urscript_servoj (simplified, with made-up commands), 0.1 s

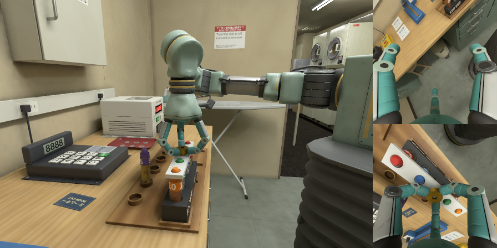R joints 91 56 -74 112 -132 133 119, 443 -294 122, 0 0 -100, 35 94 0, 23, tips 0 -19 131, 18 7 132, -16 11 132. L joints 75 58 -26 140 -114 107 -95, 379 179 265, 48 -55 -68, -78 -62 -4, 142, tips 0 82 147, 71 -41 147, -71 -41 147. Torso joints 266. Base. Camera 646 121 308, -44 -86 -23, -89 46 0
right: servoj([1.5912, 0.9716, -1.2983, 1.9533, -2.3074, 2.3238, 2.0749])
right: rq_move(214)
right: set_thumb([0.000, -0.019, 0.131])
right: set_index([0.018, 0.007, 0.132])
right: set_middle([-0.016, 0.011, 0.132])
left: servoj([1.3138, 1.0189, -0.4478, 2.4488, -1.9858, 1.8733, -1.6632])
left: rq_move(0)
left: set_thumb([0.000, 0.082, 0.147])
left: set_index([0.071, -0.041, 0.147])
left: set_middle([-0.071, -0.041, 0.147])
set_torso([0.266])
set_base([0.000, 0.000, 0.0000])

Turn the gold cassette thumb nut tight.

right: servoj([1.5937, 0.9708, -1.2966, 1.9495, -2.3072, 2.3259, 2.0779])
right: rq_move(241)
right: set_thumb([0.000, -0.009, 0.124])
right: set_index([-0.002, 0.005, 0.121])
right: set_middle([-0.004, -0.005, 0.120])
set_base([0.000, 0.000, 0.0002])
